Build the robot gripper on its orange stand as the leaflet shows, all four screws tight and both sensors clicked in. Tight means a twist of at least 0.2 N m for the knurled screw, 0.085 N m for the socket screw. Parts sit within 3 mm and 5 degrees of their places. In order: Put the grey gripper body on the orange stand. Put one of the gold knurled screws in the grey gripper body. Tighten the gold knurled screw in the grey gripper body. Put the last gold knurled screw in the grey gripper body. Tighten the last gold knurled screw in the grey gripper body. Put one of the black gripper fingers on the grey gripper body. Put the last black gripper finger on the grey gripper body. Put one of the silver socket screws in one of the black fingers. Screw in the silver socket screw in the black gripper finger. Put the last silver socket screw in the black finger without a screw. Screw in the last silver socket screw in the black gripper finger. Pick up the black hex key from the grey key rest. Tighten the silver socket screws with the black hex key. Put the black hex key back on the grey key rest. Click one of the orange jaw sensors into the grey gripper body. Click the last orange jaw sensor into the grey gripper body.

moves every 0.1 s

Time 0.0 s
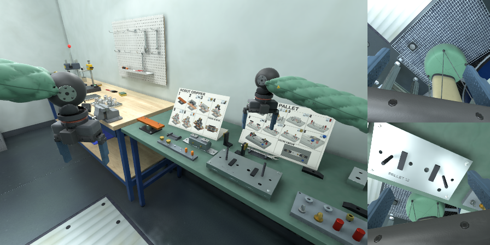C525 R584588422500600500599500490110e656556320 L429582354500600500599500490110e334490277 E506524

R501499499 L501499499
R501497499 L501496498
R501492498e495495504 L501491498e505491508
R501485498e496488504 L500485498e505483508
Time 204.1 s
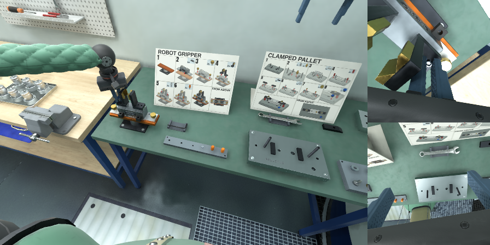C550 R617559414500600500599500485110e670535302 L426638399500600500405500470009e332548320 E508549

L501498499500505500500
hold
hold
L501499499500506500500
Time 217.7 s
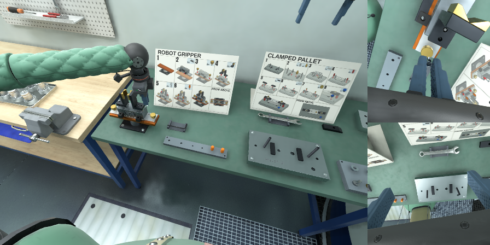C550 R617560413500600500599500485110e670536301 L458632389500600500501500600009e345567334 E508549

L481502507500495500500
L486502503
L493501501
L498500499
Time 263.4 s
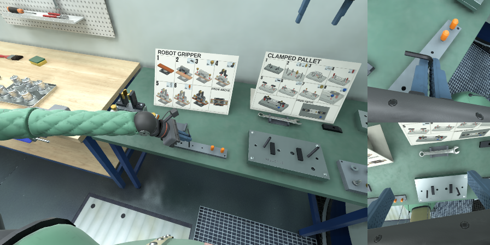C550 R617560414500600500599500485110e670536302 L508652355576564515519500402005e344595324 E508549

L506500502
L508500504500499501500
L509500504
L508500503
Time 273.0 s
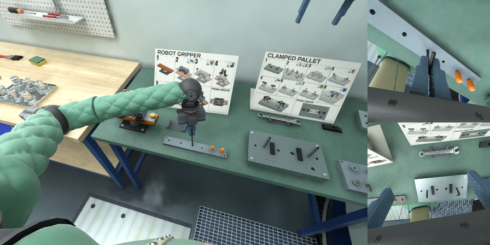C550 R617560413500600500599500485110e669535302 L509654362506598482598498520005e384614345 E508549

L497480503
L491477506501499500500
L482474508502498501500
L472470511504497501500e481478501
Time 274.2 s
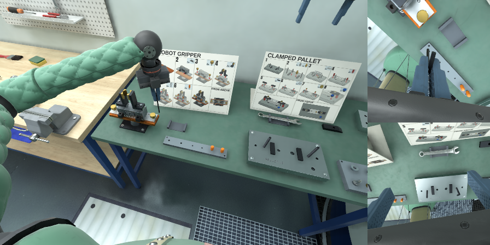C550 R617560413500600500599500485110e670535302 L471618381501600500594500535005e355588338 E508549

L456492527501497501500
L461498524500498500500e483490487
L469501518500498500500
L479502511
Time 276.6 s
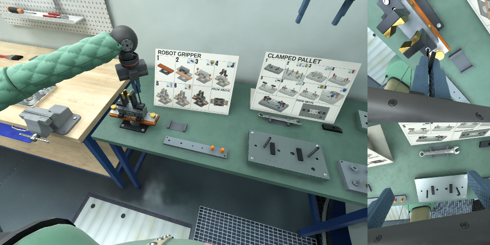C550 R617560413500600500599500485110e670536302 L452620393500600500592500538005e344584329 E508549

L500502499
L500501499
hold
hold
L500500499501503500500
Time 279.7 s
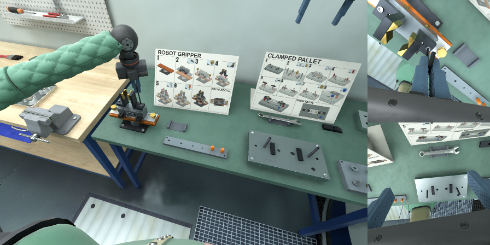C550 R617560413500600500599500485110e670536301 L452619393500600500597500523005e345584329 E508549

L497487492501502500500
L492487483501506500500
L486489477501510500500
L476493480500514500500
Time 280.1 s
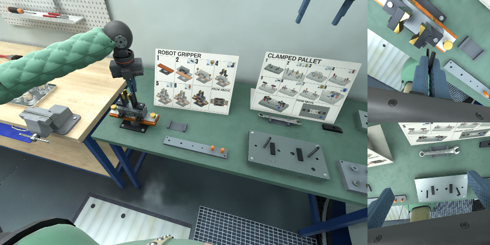C550 R617560413500600500599500485110e670536301 L448614387500600501599500514005e340581325 E508549

L466496488500517500500
L459498500500519500500
L457498510499521500500
L465500518499519500500
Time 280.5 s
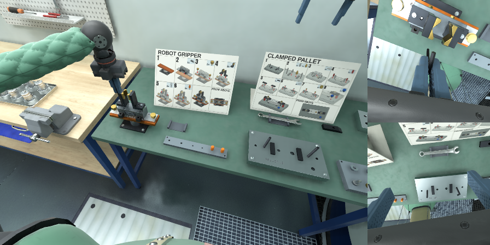C550 R617560414500600500599500485110e670536302 L432614387500600501599500486005e330576313 E508549

L476502524500515500500
L489504526501511501500e507501511
L498506526501508501500e512505517
L502505518
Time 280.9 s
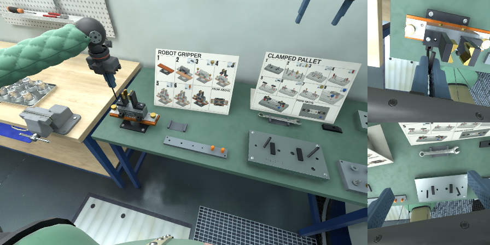C550 R617560414500600500599500485110e670536302 L426616398500600501595500468005e331575314 E508549

L502505508500501500500
L501502502
L501500499
L501499498501500500500
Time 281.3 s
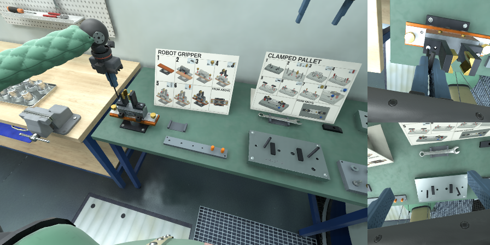C550 R617560413500600500599500485110e670536302 L426618401500600501594500467005e332576315 E508549

hold
hold
hold
L500498499
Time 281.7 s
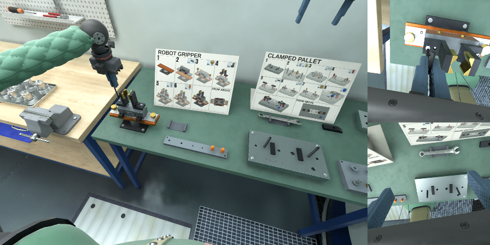C550 R617560413500600500599500485110e670536302 L426618401500600501594500467005e332576315 E508549

L500499499
L500501499
L500503498
L500502498
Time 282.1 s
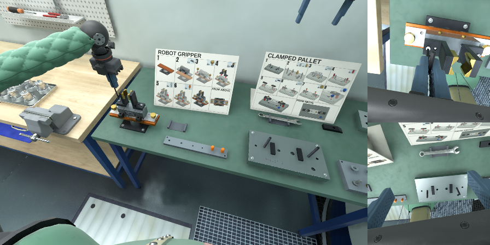C550 R617560413500600500599500485110e670536302 L426619401500600501594500467005e332576315 E508549

L501501499
L501502499
L501502499
L500502499
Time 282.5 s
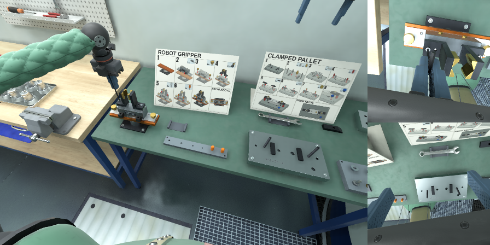C550 R617560413500600500599500485110e670536302 L426620401500600501594500467005e332577315 E508549

L500502499
hold
hold
L501500499500503500500
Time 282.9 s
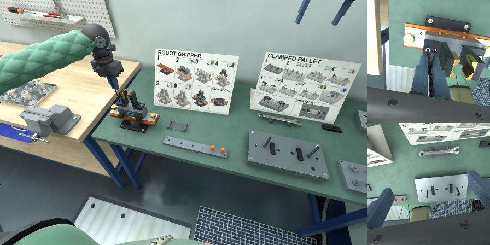C550 R617560414500600500599500485110e670536302 L426621401500600501594500467005e332577315 E508549

L501500499500506500500
L501500498500507500500
L501500498500507500500
L500500498500507500500
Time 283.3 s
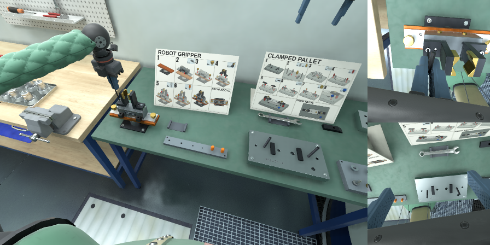C550 R617560414500600500599500485110e670536302 L426621401500600501590500457005e332577315 E508549

L500500499500507500500
L501500499500507500500
L501500499500506500500
L500500499500505500500
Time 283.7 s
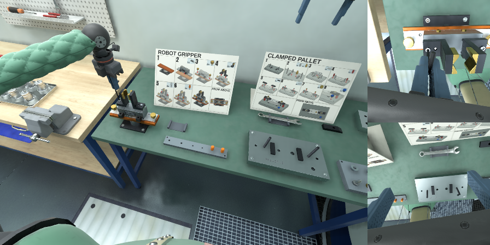C550 R617560414500600500599500485110e670536302 L426621401501600501586500450005e332577316 E508549

L500500499500504500500
L500500498500503500500
L500500498500503500500
L500498499500500500500
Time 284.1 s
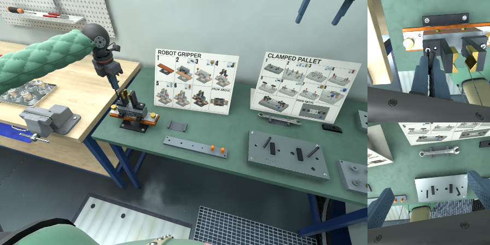C550 R617560414500600500599500485110e670536302 L426621401501600501585500447005e332577315 E508549

hold
hold
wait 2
L501498499500501500500
L501498499500503500500
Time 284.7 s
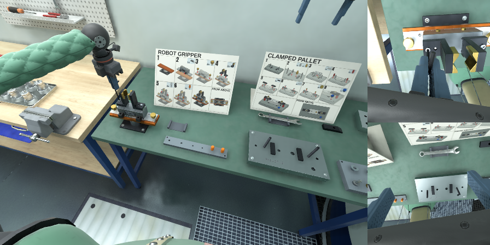C550 R617560413500600500599500485110e670536302 L426621401501600501585499447005e332577315 E508549

L501498499500504500500
L500498499501503500500
L500498499501502500500
hold
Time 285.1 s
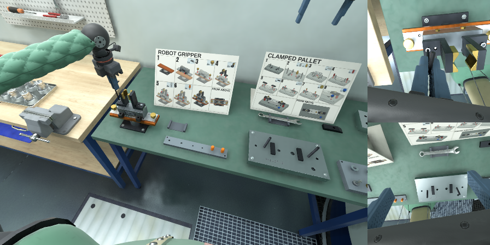C550 R617560413500600500599500485110e670536302 L426621401501600501583499444005e332577315 E508549

hold
L500498499500495501500
L500498499500490501500
L500498499500493500500
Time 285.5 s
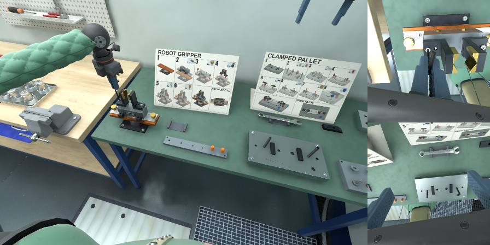C550 R617560413500600500599500485110e670536302 L426621401501600501587500450005e332577315 E508549

L500496499
L501493498
L501491498
L500489495
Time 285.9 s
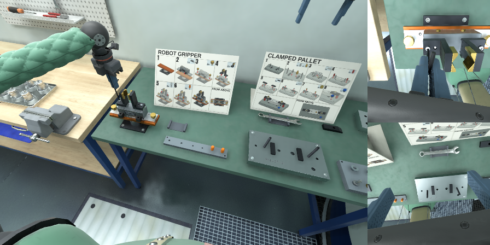C550 R617560413500600500599500485110e670536302 L426619401501600501588500452005e332577315 E508549

L500488489500500501500
L501488478500498501500
L505490469500496501500
L517495466500494500500
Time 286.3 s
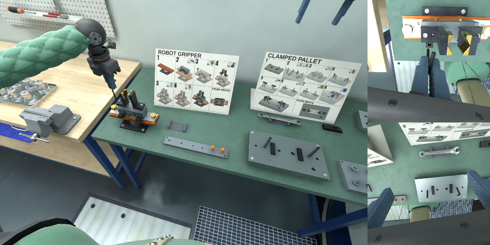C550 R617560413500600500599500485110e670536302 L427615392500600501589501454005e329575312 E508549

L531500467499492500500
L545504471499490500500e519514524
L554507476500489500500e527518532
L558509477500488500500e534523536
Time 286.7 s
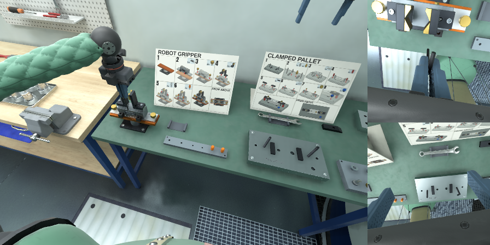C550 R617560414500600500599500485110e670536302 L444617381499600501595501468005e335579320 E508549

L559511477500488500500e539526537
L559516478500487500500e541528536
L559520479500486499500e545530534
L558522480500486499500e548530532
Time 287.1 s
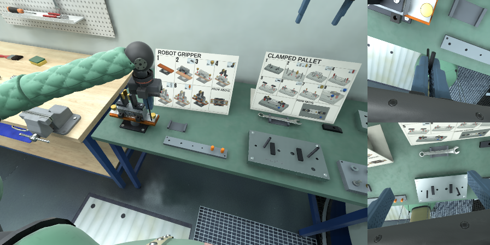C550 R617560413500600500599500485110e670536302 L470624371499600501599501487005e352590334 E508549

L557523481500486500500
L556524482500487500500
L555525483500487499500e549521525
L550526484500489499500e543511523
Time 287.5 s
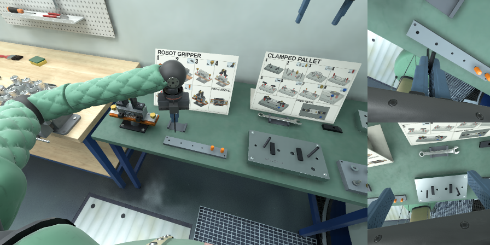C550 R617560413500600500599500485110e670536302 L495635364499600500600501508005e372602345 E508549

L542525487500491499500e538513516
L532526489500493499500
L522524492501496500500
L511519496501498500500
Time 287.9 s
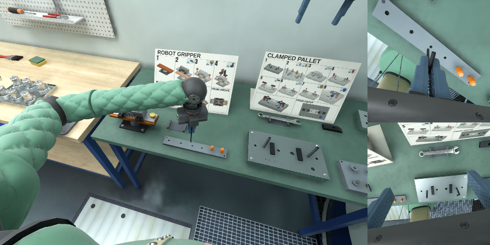C550 R616560413500600500599500485110e669535302 L509647359499600500598501518005e385608350 E508549

L503512498
L500506499
L499501499
hold
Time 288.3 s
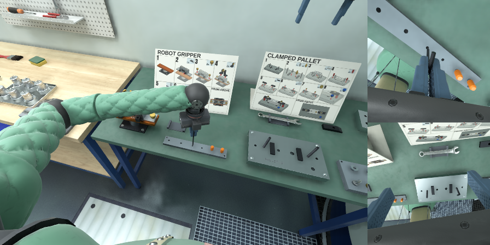C550 R616560413500600500599500485110e669535302 L511651359499600500598501519005e387610349 E508549

hold
hold
L499499499
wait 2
L498499499
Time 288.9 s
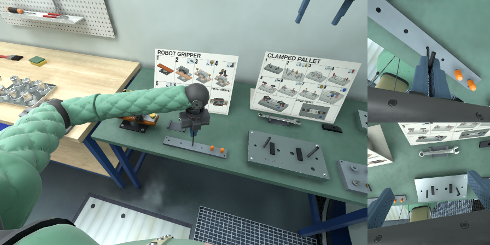C550 R617560413500600500599500485110e669536302 L511651359499600500598501519005e386610349 E508549

hold
L498499499
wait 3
L499499500
L499501500
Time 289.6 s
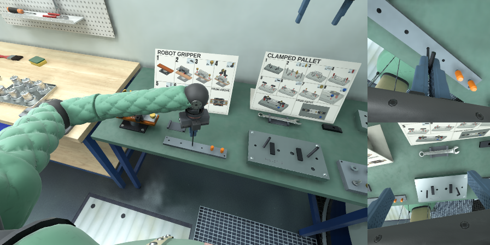C550 R617560413500600500599500485110e669536302 L510651359499600500598501519005e386610349 E508549

L499502499
L499502499
L499502499
L499503499
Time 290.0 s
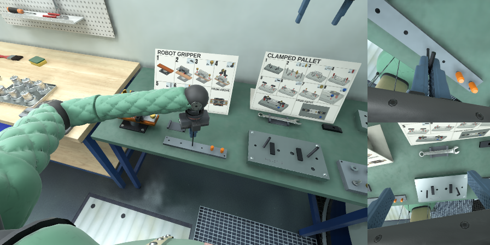C550 R617560413500600500599500485110e669536302 L510653359499600500598501519005e386611348 E508549

L499504499
L499503499
L499503499
L499502500
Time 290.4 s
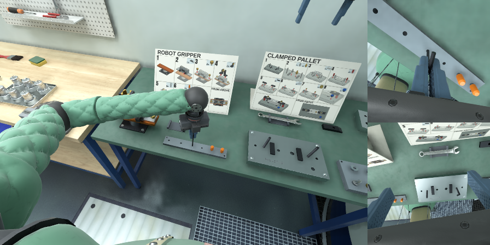C550 R617560413500600500599500485110e669536302 L510655359499600500598501519005e386612348 E508549

L499501499
hold
L499499499
hold
hold
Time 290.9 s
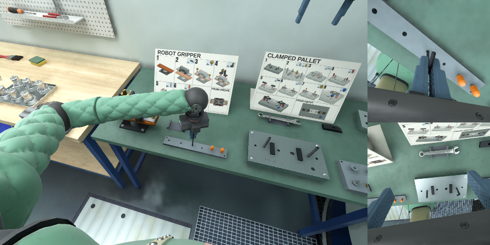C550 R617560413500600500599500485110e669536302 L510655359499600500598501519005e386612348 E508549

L498499501496499499500
L498499503493499498500
L498499504492500498500
L498500504492500498522
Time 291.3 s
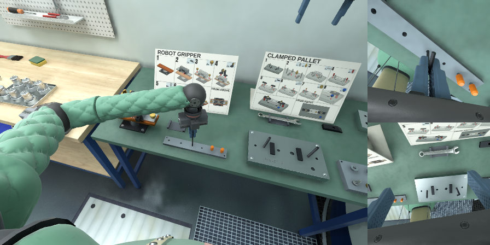C550 R617560413500600500599500485110e669536302 L510656361501600490598501519005e385613347 E508549

L498499502495500499500
hold
hold
L500498498
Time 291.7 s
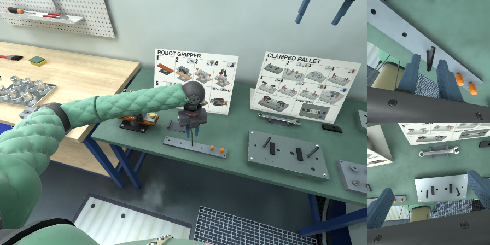C550 R617560413500600500599500485110e669536302 L510656361502599487598501519027e385613347 E508549

L499492498501501500500
L499486498502503500500e502492506
L498482498505507499500e501488507
L497481499508511499500
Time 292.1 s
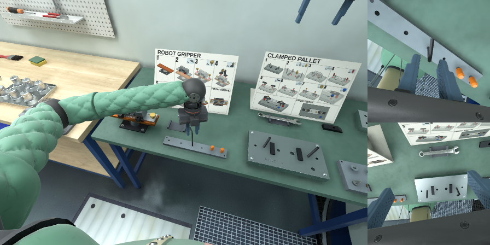C550 R617560413500600500599500485110e669535301 L510650361502600493599499512027e385610348 E508549

L495486500512516497500
L494492501516521496500
L494496501518524494500
L494498502518525492500
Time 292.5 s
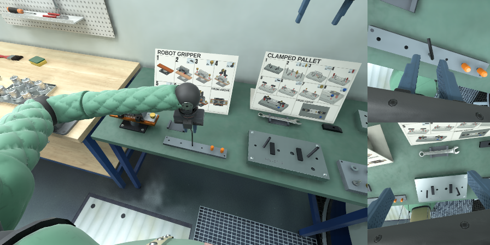C550 R616560413500600500599500485110e669535302 L508647362510598515597493479027e378605348 E508549

L494499501517525490500
L495499500516526488500e464492480
L495500500514526486500
L495502500513527485500
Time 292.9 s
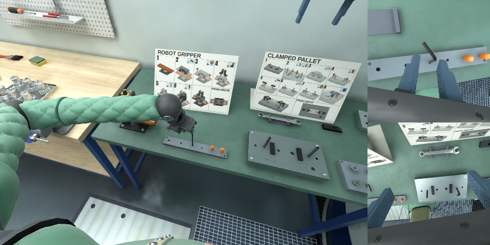C550 R617560413500600500599500485110e669536302 L506647362536589527579486441027e363602339 E508549

L495504499512528483500
L495506498510529482500
L496506497507528482500
L498504497505526484500e481482489
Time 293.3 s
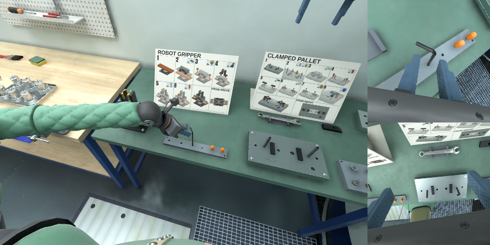C550 R617560414500600500599500485110e670536302 L505650361566573516543481412027e348598326 E508549

L499504498503523486500e490482498
L501502498501518490500e498488504
L501501498501512494500
L501499498501506497500
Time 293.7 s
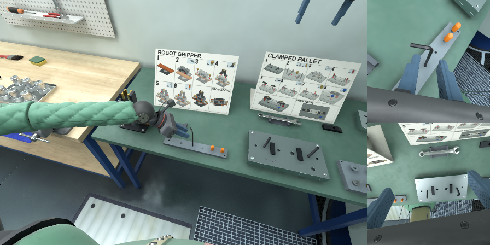C550 R617560414500600500599500485110e670536302 L505652361577563501518479404027e344592325 E508549

hold
L500499499
hold
hold
hold
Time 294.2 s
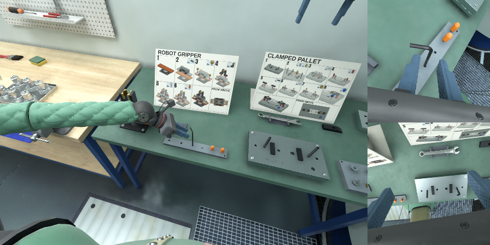C550 R617560414500600500599500485110e670536302 L505652361578563501518479404027e344592325 E508549

hold
hold
L501498498
hold
hold
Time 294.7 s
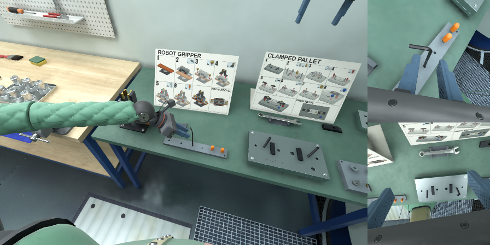C550 R617560413500600500599500485110e670536302 L506652361578563501518479404027e344592325 E508549

L500499499
hold
L501500499
L503502498500498500500
L506505497500496500500
L508507497500495500500
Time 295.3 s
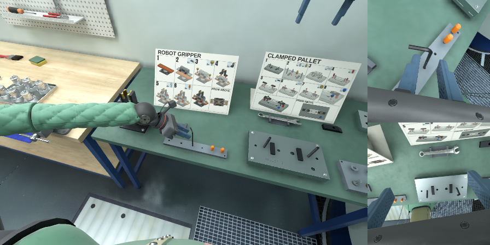C550 R617560413500600500599500485110e670536302 L507653361578563503520479404027e345594325 E508549

L509508498500496500500
L510508499e512508509
L509505500500499500500
L506503499
